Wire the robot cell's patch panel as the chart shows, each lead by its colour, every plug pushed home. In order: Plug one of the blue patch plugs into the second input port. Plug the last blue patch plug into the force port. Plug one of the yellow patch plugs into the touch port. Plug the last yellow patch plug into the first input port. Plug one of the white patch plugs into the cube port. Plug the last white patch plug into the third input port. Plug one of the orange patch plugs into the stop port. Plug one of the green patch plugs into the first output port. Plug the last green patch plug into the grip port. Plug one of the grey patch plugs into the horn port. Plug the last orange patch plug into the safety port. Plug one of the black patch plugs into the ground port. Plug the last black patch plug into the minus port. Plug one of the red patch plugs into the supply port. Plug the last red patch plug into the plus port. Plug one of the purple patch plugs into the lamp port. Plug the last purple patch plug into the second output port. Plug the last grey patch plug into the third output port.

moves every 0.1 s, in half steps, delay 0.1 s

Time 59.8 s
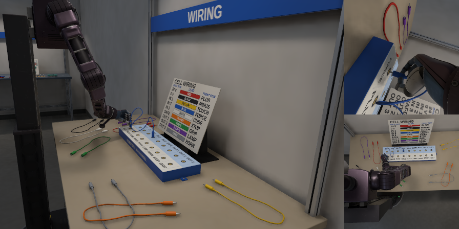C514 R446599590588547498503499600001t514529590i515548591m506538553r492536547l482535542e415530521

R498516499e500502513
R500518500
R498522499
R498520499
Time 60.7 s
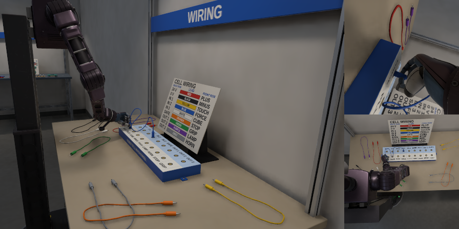C514 R445603590588547498503499600001t512529589i515548591m506538553r492536547l482535542e414531523

R498504499
R498496499
R498494499
R498496499t504518490i504482488
Rt502513493i502488492m500500502r500499501l500500501
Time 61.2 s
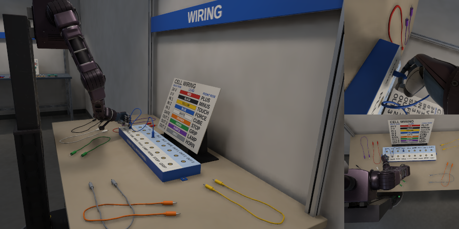C514 R445602590588547498503500600001t514529590i515548592m506538553r492536547l482535542e415531522

R496498500t501501500i501500498m500500505r500499503l500499502
R482490500t500494501i498508499m500499509r500498506l501498506
R468476502t500492502i498509500r500499507l500498504
R456454503t500491501i498508500
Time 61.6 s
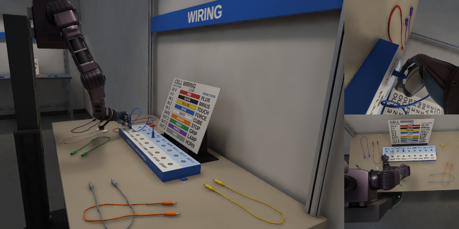C514 R444601589588547498503500600006t514527590i516552591m506537559r492534551l482534546e414531520

R456438503t500496500i499504500r500500503l500500501
R460428505i499500500r500500502l501500501
R467426504t500501499
R480448504l500500501
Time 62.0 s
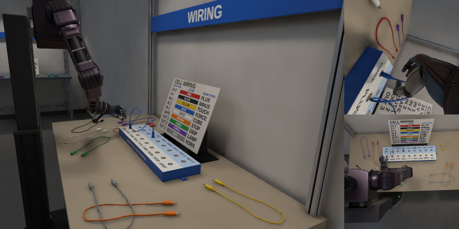C514 R436589590588547498503500600014t514521591i514558591m506537562r492534555l482533548e415529514

R490476502l500500502
hold
hold
hold
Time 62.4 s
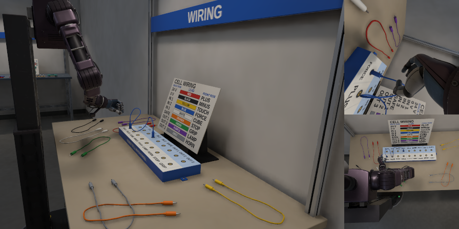C514 R434584590588547498503500600013t514521590i514557592m506537562r492534556l482533550e415528513

hold
R487480489510494512500i500499500e517482475
R479458479522490524500i500499500
R487438467533492536500i500499500
R505432462536498545500i500501500
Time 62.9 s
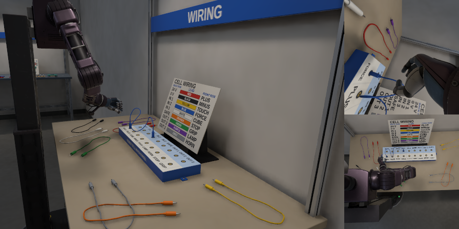C514 R431580587583555505500491600013t514521590i514556592m506537562r492534556l482533550e419523505

R531430460538504550500i500501500
R551434460537506552500
R569438460534506553500
R576444459532504552500
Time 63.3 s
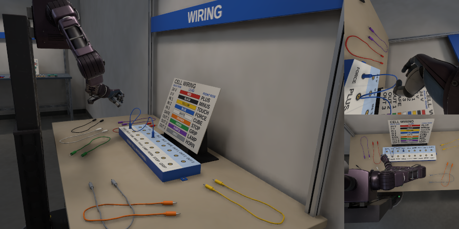C514 R437568580562576519508469595013t514521590i514557592m506537562r492534556l482533550e425508490

R581446458528502552500
R581450458526500551500
R578454458521500548500
R573462460515502546500
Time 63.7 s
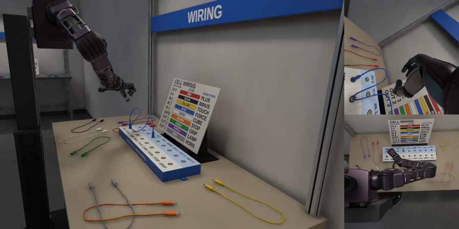C514 R451558572534588534522457588013t514521590i514557592m506537562r492534556l482533550e428492480

R564468465511502541500
R552474472507502535500
R531484482505502522500
hold
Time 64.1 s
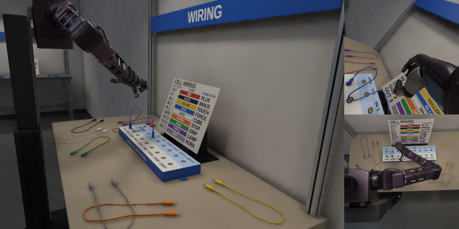C514 R462552565512591540534459584013t514521590i514557592m506537562r492534556l482533550e426488477

hold
hold
hold
hold
hold
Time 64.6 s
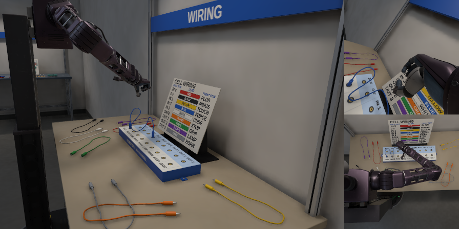C514 R463552565510591541535459584013t514521590i514557592m506537562r492534556l482533550e426489476

R497500505
hold
R497498505
hold
hold
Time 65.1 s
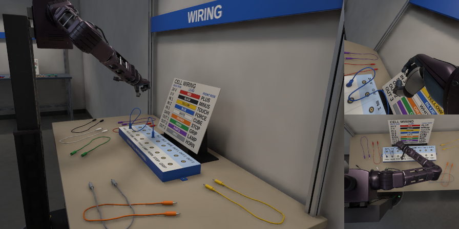C514 R463552565510591541535459584013t514521590i514557592m506537562r492534556l482533550e426488477

hold
B500499500
B500495500
B500488500
B500482500
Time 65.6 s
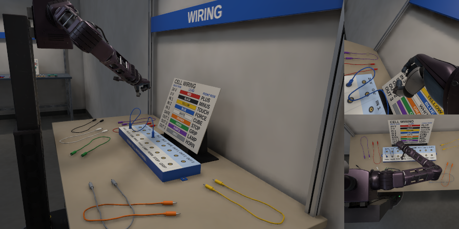C514 R463552564510591540535459584013t514521590i514557592m506537562r492534556l482533550e427489475

B500476500
B500470500
B499464500
B499459500
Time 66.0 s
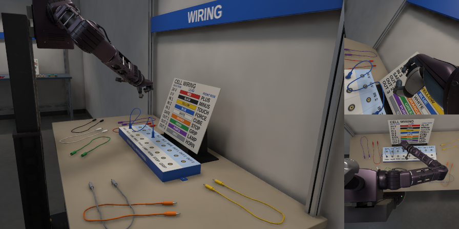C514 R469552553510591540535459584013t514521590i514557592m506537562r492534556l482533550e432489464

B499455500
B500450499
B500448499
B500444500
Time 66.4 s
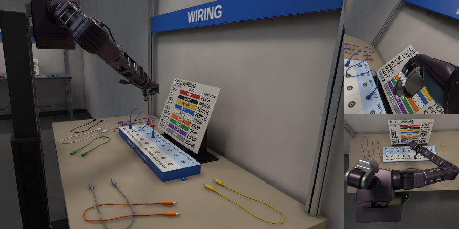C514 R478552535510591541535459584013t514521590i514557592m506537562r492534556l482533550e441489447

R499500502 B499441500
B499439500
B499439500
B500438500
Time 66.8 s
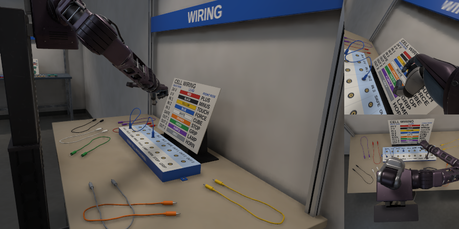C514 R490552513510591541535459584013t514521590i514557592m506537562r492534556l482533550e452489425

B500438499
B500439499
B499440500
B499442500
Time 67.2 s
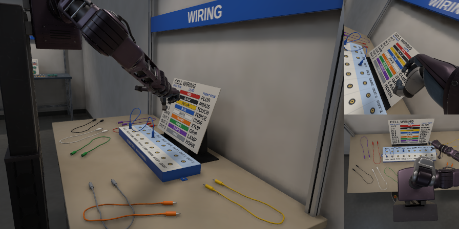C514 R501552491510591541536459584013t514521590i514557592m506537562r492534556l482533550e464489403

B499445500
B500449500
B500452500
B500458499
